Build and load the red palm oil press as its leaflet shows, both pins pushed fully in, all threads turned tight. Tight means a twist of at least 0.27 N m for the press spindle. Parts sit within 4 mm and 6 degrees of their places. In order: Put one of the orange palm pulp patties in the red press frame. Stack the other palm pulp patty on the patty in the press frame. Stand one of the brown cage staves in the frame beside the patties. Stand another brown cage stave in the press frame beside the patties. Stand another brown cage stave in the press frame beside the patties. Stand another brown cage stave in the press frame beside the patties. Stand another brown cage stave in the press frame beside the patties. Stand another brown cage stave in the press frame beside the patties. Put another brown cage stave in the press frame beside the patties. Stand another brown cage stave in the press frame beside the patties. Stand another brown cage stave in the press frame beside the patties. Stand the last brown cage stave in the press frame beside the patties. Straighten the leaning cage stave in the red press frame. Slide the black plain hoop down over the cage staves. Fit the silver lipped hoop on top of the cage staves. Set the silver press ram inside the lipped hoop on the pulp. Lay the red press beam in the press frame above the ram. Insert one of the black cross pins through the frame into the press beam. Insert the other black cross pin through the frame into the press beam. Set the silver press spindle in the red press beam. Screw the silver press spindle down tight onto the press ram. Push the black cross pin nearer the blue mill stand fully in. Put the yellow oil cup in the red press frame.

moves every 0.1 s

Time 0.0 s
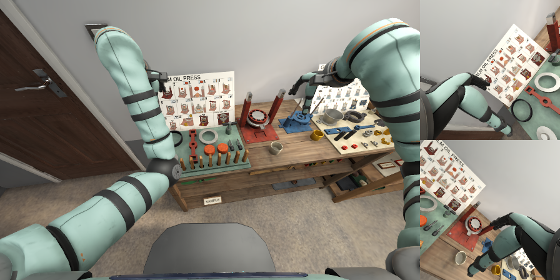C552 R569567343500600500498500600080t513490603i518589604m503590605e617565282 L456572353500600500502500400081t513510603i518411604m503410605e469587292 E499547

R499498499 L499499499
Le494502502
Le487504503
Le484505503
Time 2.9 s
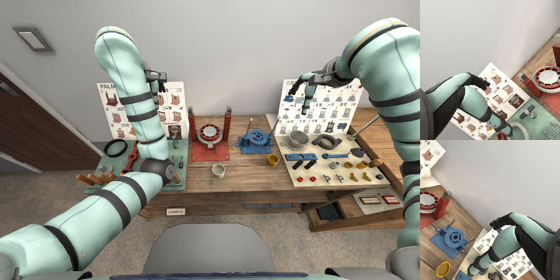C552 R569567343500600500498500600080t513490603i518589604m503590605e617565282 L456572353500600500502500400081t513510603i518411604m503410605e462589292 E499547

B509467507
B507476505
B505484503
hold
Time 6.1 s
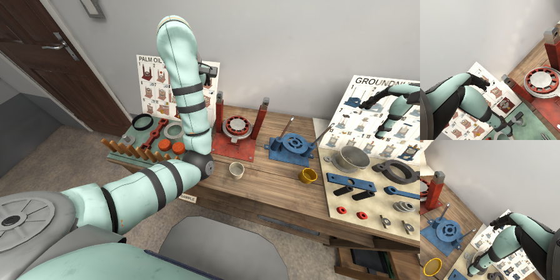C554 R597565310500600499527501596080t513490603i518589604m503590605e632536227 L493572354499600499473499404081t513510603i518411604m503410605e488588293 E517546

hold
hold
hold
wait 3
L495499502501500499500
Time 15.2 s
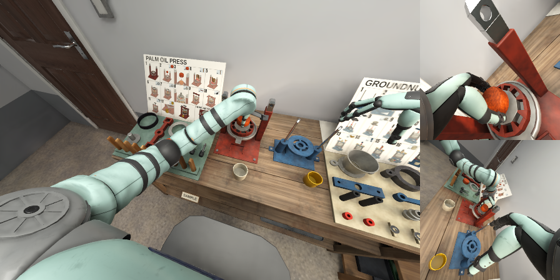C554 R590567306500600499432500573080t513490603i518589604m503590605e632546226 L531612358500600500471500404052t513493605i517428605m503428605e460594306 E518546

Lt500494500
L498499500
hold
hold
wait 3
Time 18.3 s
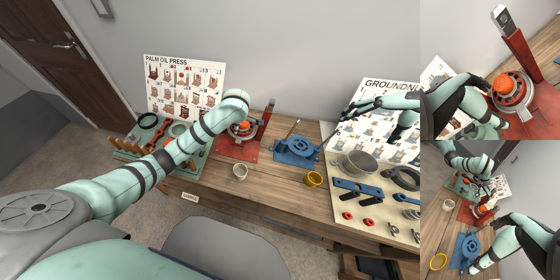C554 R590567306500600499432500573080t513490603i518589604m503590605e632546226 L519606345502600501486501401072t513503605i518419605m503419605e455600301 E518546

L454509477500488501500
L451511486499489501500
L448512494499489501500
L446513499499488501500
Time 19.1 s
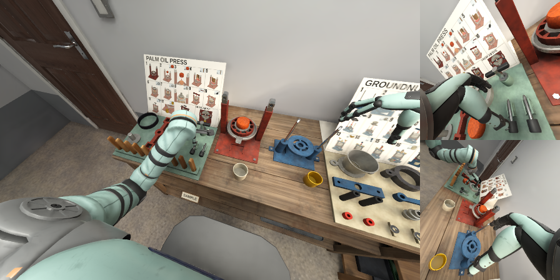C554 R591567306500600500432500573080t513490603i518589604m503590605e633546227 L474617341501600500520500402072t513503605i518419605m503419605e430614281 E518546

L447512503500489501500
L447512503500490500500e461494485
L449511504500490500500e462491485
L457509503500492501500e472492487
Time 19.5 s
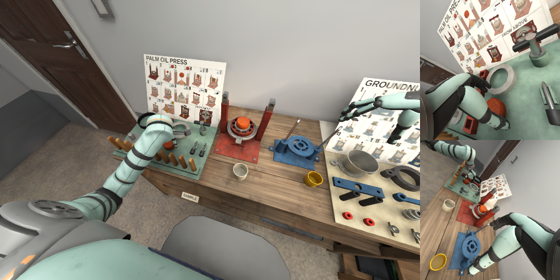C554 R591567306500600500432500573080t513490603i518589604m503590605e633546227 L451623342501600500535500406072t513503605i518419605m503419605e413612274 E518546

L468506501500494501500e480494490
L483503500500496500500
L495500500
hold
hold
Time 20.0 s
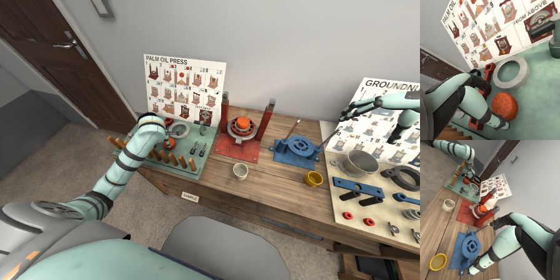C554 R591567306500600499432500573080t513490603i518589604m503590605e633546227 L445624343501600500539500408072t513503605i518419605m503419605e407610271 E518546

hold
hold
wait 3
L500508499t500499500i500501500m500501500
L500517499500500501500t500491501i500506501m500503500
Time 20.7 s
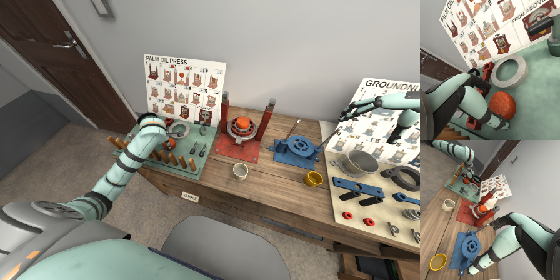C554 R591567306500600499432500573080t513490603i518589604m503590605e633546227 L445627343500600500539500408071t513502605i518419605m503419605e407610270 E518546

L500518500t500498500i500501500m500501500
L500516500t500490501i500506501m500504500
L500509499t500503499i500498499m501500500
L499502499m500499500
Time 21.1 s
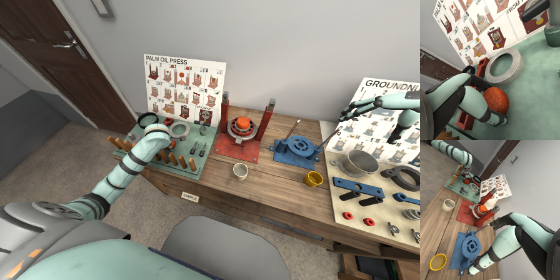C554 R591567306500600499432500573080t513490603i518589604m503590605e633546227 L445633343500600500539500408062t513497605i518423606m504421605e406610268 E518546

Lm500499500
Lt500500499i500502500m500503500
Lt500495500i500506500m500505500
Lm500505500
Lt500494500i500505500m500505500
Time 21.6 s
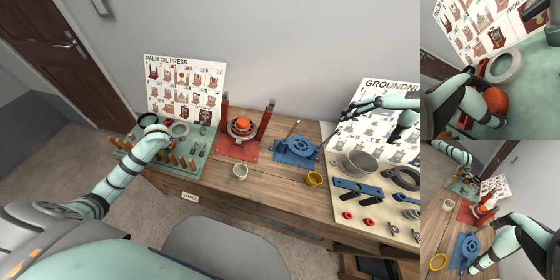C554 R591567306500600499432500573080t513490603i518589604m503590605e633546227 L445633343500600500539500408061t513498604i518424605m504424605e405610268 E518546

Lt500495500m500501500
Lt501485499i500509500m500504499
L500497499t501479498i500513499m500506499
L500487499t501483498i500512499
L502476499500501500500t501487499i499510500e506500509
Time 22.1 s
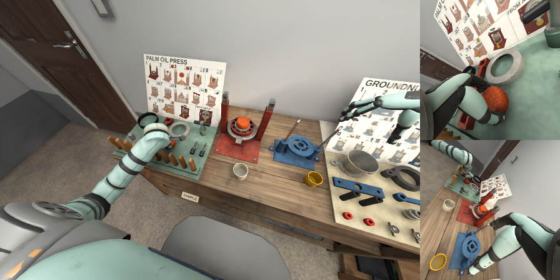C554 R591567306500600499432500573080t513490603i518589604m503590605e633546227 L445631343500600500539500408050t513491604i518428605m504428605e406610269 E518546

L510472498500504500500t501492500i499507500m500504500e509500513
L519473498500507500500t500494500i499505500m500503500
L532477497500509500500t500496500i500504500m500502500
L544480496500511500500t500496500i500503500m500501500
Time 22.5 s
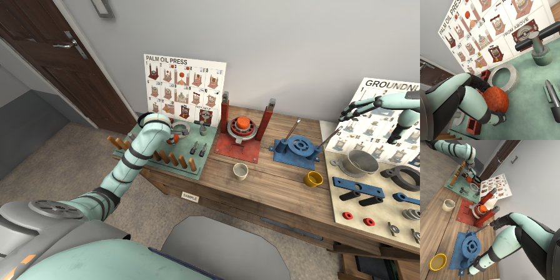C554 R591567306500600499432500573080t513490603i518589604m503590605e633546227 L454620342500600500530500405051t513492605i517428605m504428605e413611275 E518546

L550482495500511500500t500497500i500502500e539505520
L551484495500510500500t500497500e540503519
L551486495500510500500t500498500i500502500m500501500e540501518
L551488495500511500500e539498516
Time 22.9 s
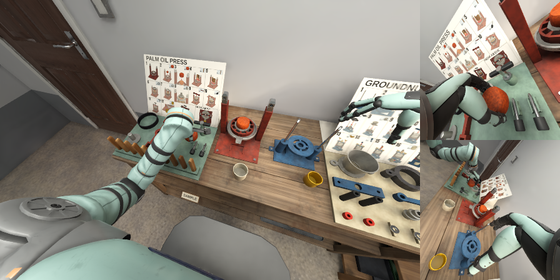C554 R591567306500600499432500573080t513490603i518589604m503590605e633546227 L477614341499600500514500401053t513493605i518428605m503428605e431613283 E518546

L551488496500511499500t500497500e538495516
L551487496500510499500t500495500i500503500e535492516
L551488498500510499500t500494500i500504500e533488518
L550488501500511499500e529484521
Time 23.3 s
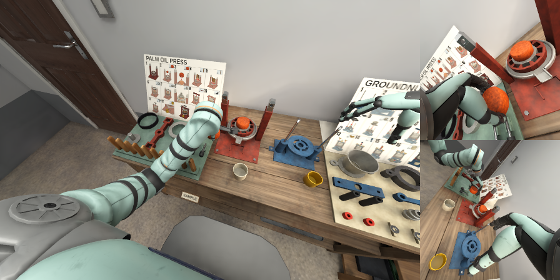C554 R591567306500600499432500573080t513490603i518589604m503590605e632546227 L501609340499600500498500400053t513493605i518428605m503428605e447610290 E518546

L548488507500511500500e524478526
L547489514500511499500
L542492525500511499500
L535495533500511499500
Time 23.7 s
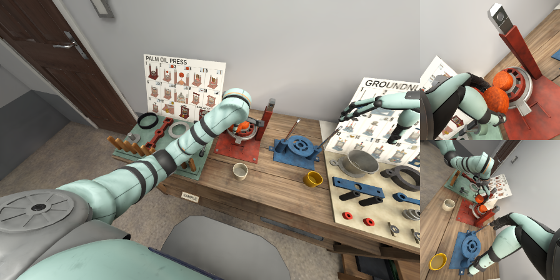C554 R590567306500600499432500573080t513490603i518589604m503590605e632546227 L522605347498600499481499402052t512493605i518428605m503428605e457599302 E518546

L527497531500509498500
L518499525501507497500
L508499514501504498500t501495500
hold
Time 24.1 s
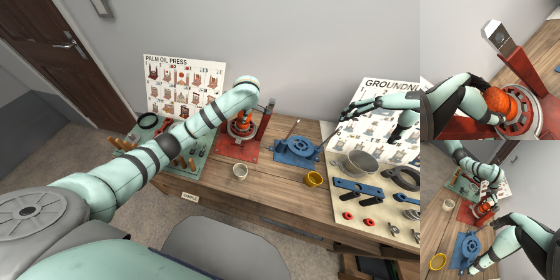C554 R590567306500600499432500573080t513490603i518589604m503590605e632546226 L531605357499600499470499404052t512493605i518428605m503428605e461589309 E518546

hold
hold
hold
hold
hold
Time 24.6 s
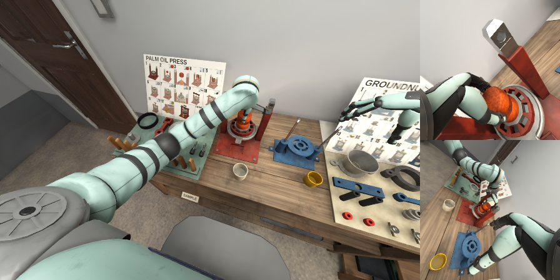C554 R590567306500600499432500573080t513490603i518589604m503590605e632546226 L531605358499600500470500404052t513493605i518428605m503428605e460589309 E518546

hold
L498498499
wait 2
L498502499
L498505499501500500500
L498506498
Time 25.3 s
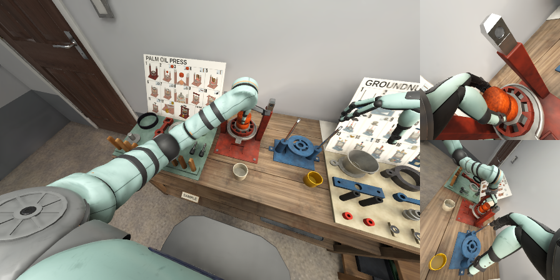C554 R590567306500600499432500573080t513490603i518589604m503590605e632546226 L531607358499600500471500404052t513493605i518428605m503428605e459590309 E518546

L498505498t500496500i500503500
L499502499t500499500i500501500m500501500
L499500499t500501500i500499500m500499500
Lt500501500i500498500m500498500
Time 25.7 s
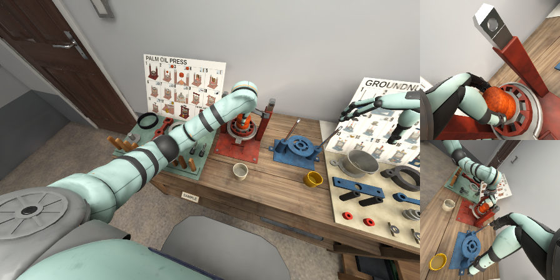C554 R590567306500600499432500573080t513490603i518589604m503590605e632546226 L531609357499600501470500404055t513494605i518427605m503427605e459591308 E518546

Lt500502500i500498500m500497500
Lt500503500i500497500m500497500
Lt500506500i500495500m500494500
Li500495500
Lt500504500
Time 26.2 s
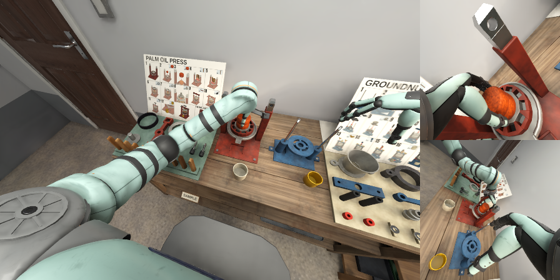C554 R590567306500600499432500573080t513490603i518589604m503590605e632546226 L531609357499600501470500404066t513500605i518421605m503421605e459591308 E518546

hold
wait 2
L499491499t500502500i500497500m500498500
L499484499
L499482499i500498500
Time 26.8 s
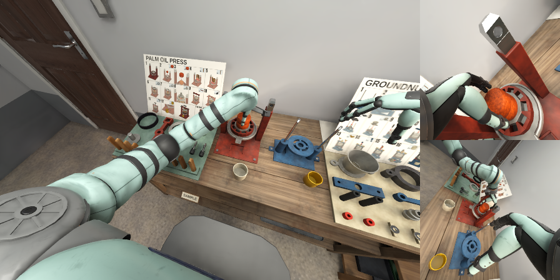C554 R590567306500600499432500573080t513490603i518589604m503590605e632546226 L531606357499600501470500404071t513502605i518419605m503419605e460590309 E518546

L499484499
L499490499
hold
hold
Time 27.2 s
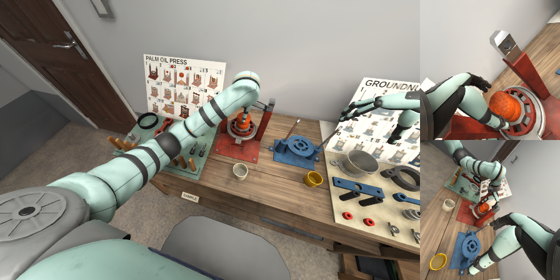C554 R590567306500600499432500573080t513490603i518589604m503590605e632546226 L531602357499600501470500404072t513503605i518418605m503419605e461589309 E518546

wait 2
Lt500502500i498498500m500512498
Lt500505499i496495499m500533485
Lt500506499i495494499m501540470
Lt500506499i496495499m502532461
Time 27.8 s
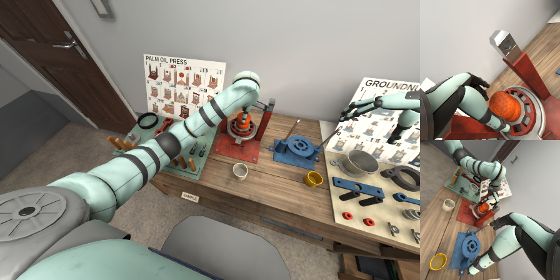C554 R590567306500600499432500573080t513490603i518589604m503590605e632546226 L531602357499600501470500404062t512508604i514413604m504455585e461589309 E518546

Lm502515471
hold
Lm500501495
Lm500500498
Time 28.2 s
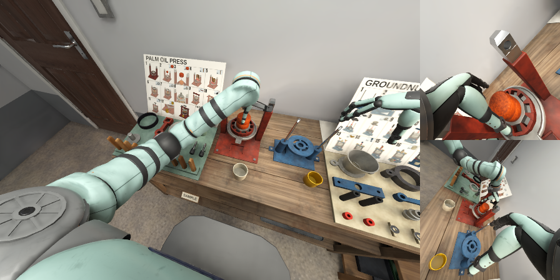C554 R590567306500600499432500573080t513490603i518589604m503590605e632546226 L531602357499600501470500404060t512511603i513413604m505464563e461589309 E518546

L492497495t500495501i500505501
L482493488t500489501i500511501e487507498
L472491481t500486501i500512501e481512495
L462492475t500487500i500508499e477518490
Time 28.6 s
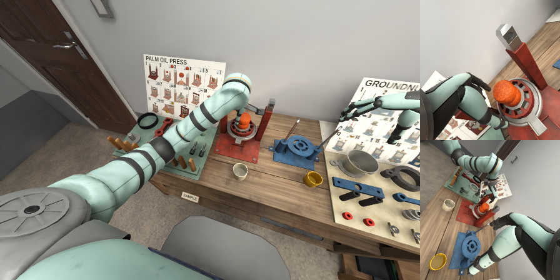C554 R590567306500600499432500573080t513490603i518589604m503590605e632546226 L522599351500600501470501404042t513499605i513425606m505463563e456593308 E518546

L456494475t500488500i500507499
L453497480t500488500i500510500
L451500485t500488500i500512500
L449501490t501492500i501507500m500500499
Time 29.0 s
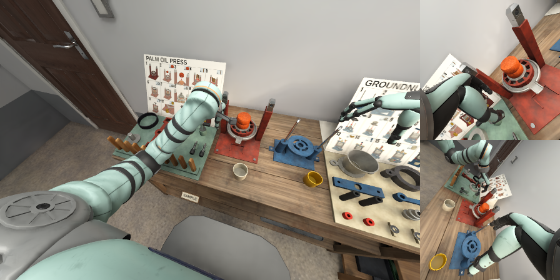C554 R591567306500600499432500573080t513490603i518589604m503590605e632546226 L501599343500600501470501405023t513485605i513436606m505463562e442601301 E518546

L448502495t500502500i500501500m500500499
L448502497t500499500i500502500m500500501
L448502498t500493499i500511498m500500499
L448503498500500500500t501479495i502522494m500500497
